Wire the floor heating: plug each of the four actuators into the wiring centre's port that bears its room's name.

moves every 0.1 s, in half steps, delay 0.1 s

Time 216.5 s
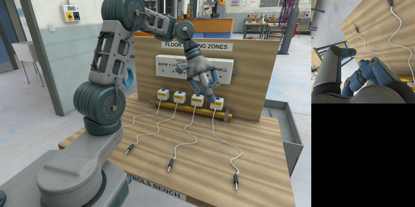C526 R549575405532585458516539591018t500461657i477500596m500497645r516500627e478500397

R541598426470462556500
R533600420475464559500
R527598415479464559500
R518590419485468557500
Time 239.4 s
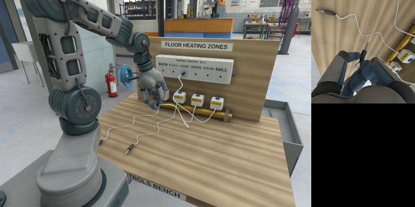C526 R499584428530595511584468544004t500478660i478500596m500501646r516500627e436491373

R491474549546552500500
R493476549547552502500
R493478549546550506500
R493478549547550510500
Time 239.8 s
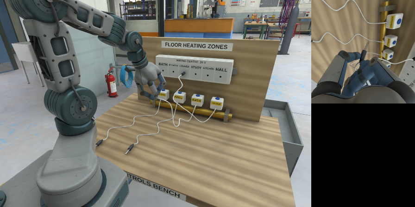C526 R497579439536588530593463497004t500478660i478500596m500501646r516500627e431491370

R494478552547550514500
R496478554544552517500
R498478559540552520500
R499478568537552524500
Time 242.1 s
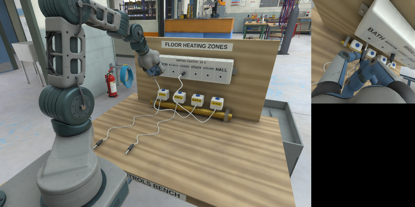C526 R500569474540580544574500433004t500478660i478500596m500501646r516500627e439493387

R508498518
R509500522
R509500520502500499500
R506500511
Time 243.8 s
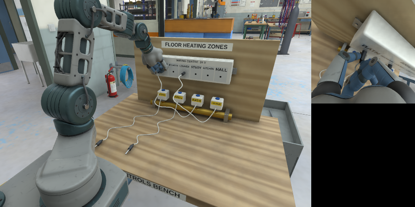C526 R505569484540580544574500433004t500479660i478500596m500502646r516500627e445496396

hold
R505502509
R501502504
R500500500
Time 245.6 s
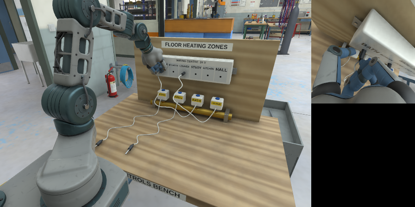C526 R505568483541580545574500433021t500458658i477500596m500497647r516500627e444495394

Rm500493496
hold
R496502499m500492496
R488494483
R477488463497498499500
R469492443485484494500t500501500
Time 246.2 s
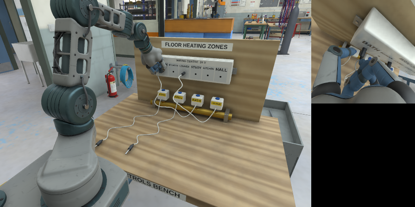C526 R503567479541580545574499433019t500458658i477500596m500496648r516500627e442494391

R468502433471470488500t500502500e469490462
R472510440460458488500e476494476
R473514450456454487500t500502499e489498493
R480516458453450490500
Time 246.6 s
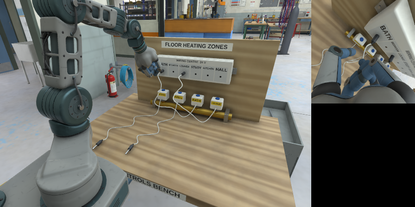C526 R496568467537586535588478459017t500460658i477500596m500496648r516500627e437492385

R483518459451450493500
R479520463453448497500
R477522461456448500500
R479524461456446502500
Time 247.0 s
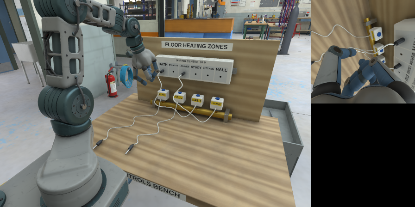C526 R491573458531594518595468503016t500461657i477500596m500496648r516500627e438493386

R480526458457446504500
R479528461458446507500
R479530461459446511500
R479530461461444515500
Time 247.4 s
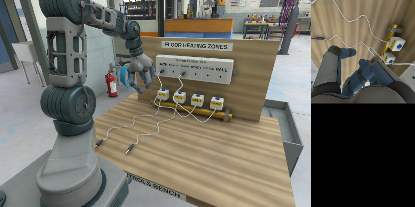C526 R487579449523597499585480548016t500461657i477500596m500496648r516500627e440493389

R477532461463444516500
R479532461464444518500
R479534461465444522500
R479536461466444526500
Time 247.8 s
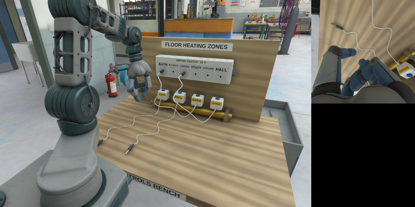C526 R482585440514597481559507580016t500461657i477500596m500496648r516500627e444494394

R479536461469446527500
R480536464469446529500
R480538464471446533500
R481538466474448536500
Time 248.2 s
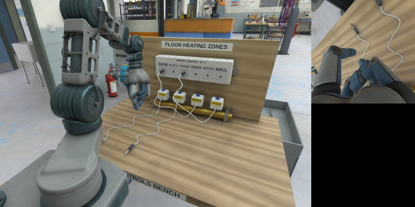C526 R477593431505593463519535592016t500461657i477500596m500496648r516500627e448497400

R481536466474450538500
R484536470478450541500
R484538471478450543500
R484540470481452544500
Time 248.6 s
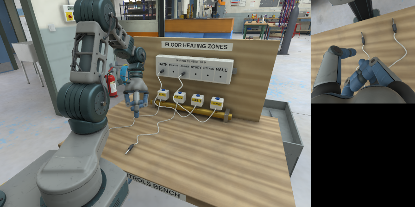C526 R473601424495585448473549583016t500461657i477500596m500496648r516500627e454501407

R483544468483454545500
R483552466489458544500
R483558466493466536500
R486552475499480521500
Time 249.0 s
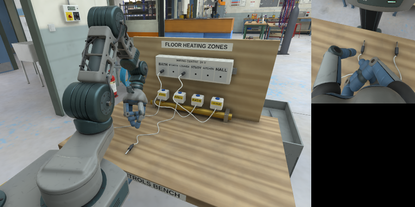C526 R470610418489577438439544566016t500461657i477500596m500496648r516500627e459505413

R491542484
R498522492
hold
hold
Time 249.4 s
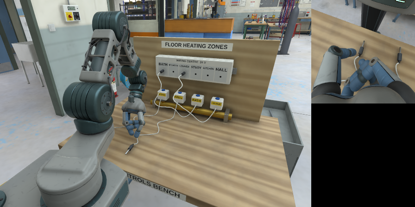C526 R468617415487576437432540562016t500461657i477500596m500496648r516500627e461509417

R500500500500500500500
hold
R499510496
R496524489
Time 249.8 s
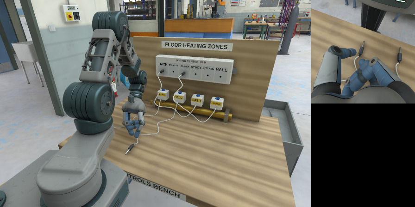C526 R468618414487576437432540562016t500461657i477500596m500496648r516500627e461509417

R492536482499500498500
R491540480
R492536482
R493528485
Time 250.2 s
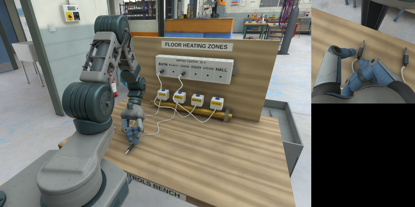C526 R466626411488576436433541562016t500461657i477500596m500496648r516500627e461512420

R494518489
hold
Rm500494497
Rm500493497
hold
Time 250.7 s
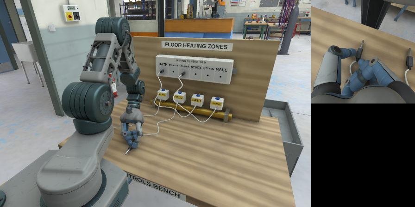C526 R466627410488576437433541562014t500461657i478500596m500494647r517500625e461513421

Rt500508503m500493496
Rm500493496
Rt500510502m500492496
Rt500511501
Rt500512500
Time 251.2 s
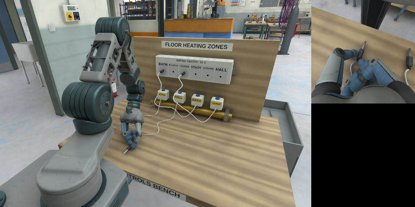C526 R466627410488576436433541562008t500468661i478500596m500494647r517500625e461513421

Rt500515498
R499508498t500515497
Rm500490494
Rm500491495
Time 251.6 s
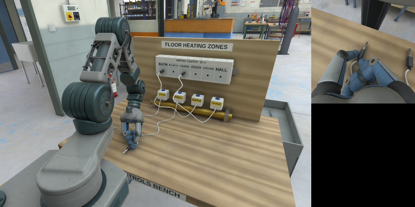C526 R466627409489576436433542561005t500471663i478500596m500495649r517500626e461513421

hold
hold
R497506499m500492495
R497502499
R500494500
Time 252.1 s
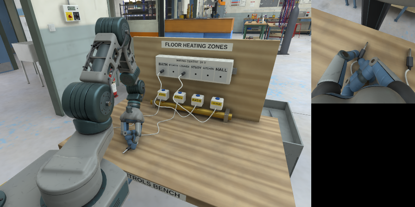C526 R466627409489576436433542561005t500471664i478500596m500495650r517500626e461513421

R502484506m500491495
R504470513m500489494
R509462520t500510496m500487492
R510462524e492488490
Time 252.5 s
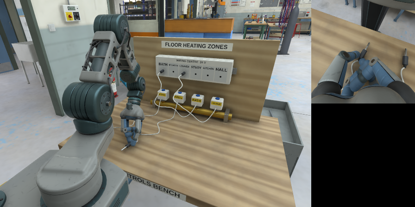C526 R467621412488576437433541562004t500474663i478500596m500497653r516500627e461510418

R509468522e494494494
R505482515e497498499
hold
hold
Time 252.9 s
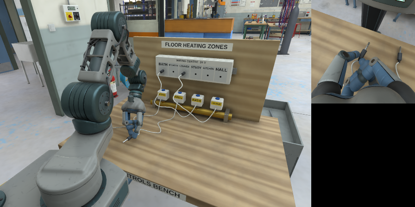C526 R468617415488576437433541562004t500474663i478500596m500496653r516500627e460509417

hold
R510480499503506495500
R520458498506512487500
R533448498513524475500
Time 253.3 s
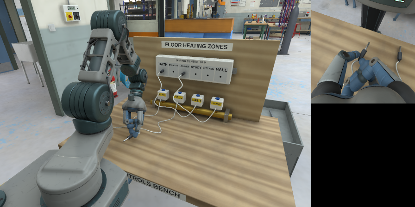C526 R470613415489578439437542565004t500474663i478500596m500496653r516500627e460506413

R540452500518534465500
R544458500522544459500
R546462498524548458500
R547464497525552460500
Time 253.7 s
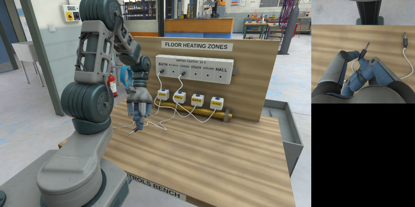C526 R478605415495588452467544584004t500474663i478500596m500496653r516500627e458499403

R550464498526554464500
R555466501527554468500
R559466502528554470500
R561466501529556472500
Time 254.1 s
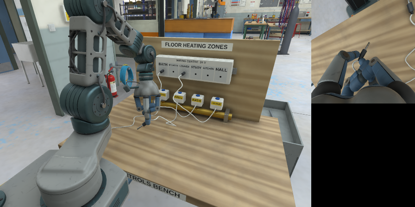C526 R491597416504596473518525595004t500474663i478500596m500496653r516500627e453492387

R564466502532556475500
R566466502535556478500
R568468503536558482500
R569468505536558486500
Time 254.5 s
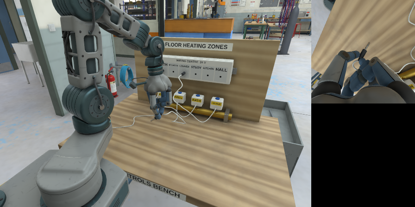C526 R505590417513599494558497581004t500474663i478500596m500496653r516500627e451491378

R571468504537558490500
R571468506540558493500
R571470506541556495500
R572472508542556499500
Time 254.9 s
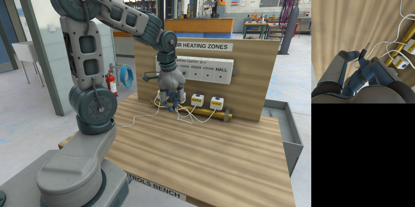C526 R520583419520597514585475546004t500474663i478500596m500496653r516500627e452491374

R572472508543556503500
R570474509544554505500
R569474511545554509500
R568476514544554513500
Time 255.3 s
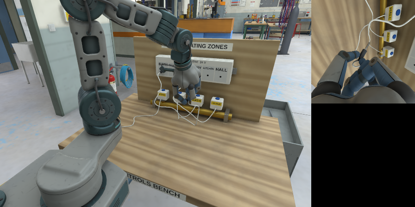C526 R535577422527590534596471500004t500474663i478500596m500496653r516500627e458491372

R571476517541554516500
R576476521537556522500
R583476528531554524500
R589476540521542520500
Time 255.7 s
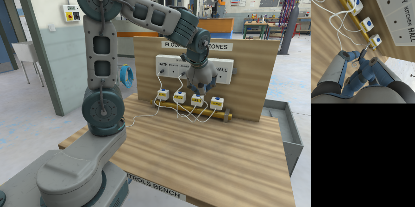C526 R549572425530584545591488461004t500474663i478500596m500496653r516500627e466491373

R590476551513528515500
R570484553507516508500
R546492544
R521496531
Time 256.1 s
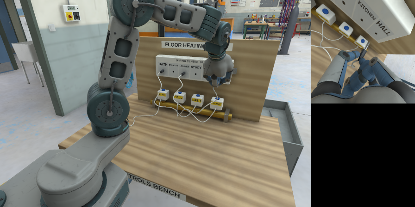C526 R566568436530584546583501444004t500474663i478500596m500496653r516500627e485495377

R510498518
R505500509
R502500506
hold
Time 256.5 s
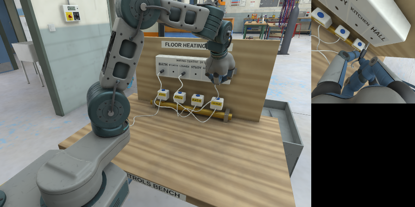C526 R568568439531583546583500444004t500474663i478500596m500496653r516500627e486496378

hold
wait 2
R502498506
R504496513
R506498517
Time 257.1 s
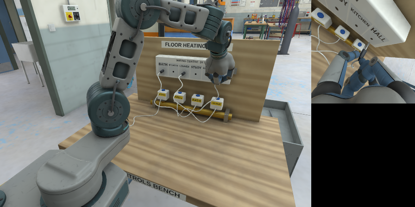C526 R568568440531583546583500444004t500474663i478500596m500496653r516500627e487497379

R507498516
R509500514
R508498512
R505500509
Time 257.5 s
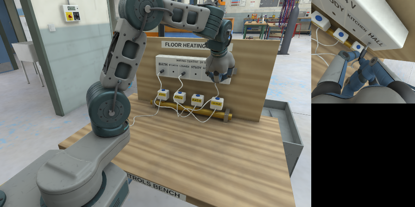C526 R570568443531583546583500444004t500474663i478500596m500496653r516500627e489498380

hold
hold
hold
R501500504m500488492
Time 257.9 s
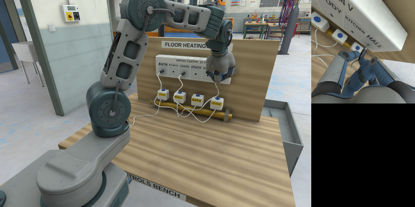C526 R570568444531583546583500444004t500474663i478500596m500496653r516500627e489498381

R506500511m500489493
R507500515m500490494
R504500513
Rm500490494
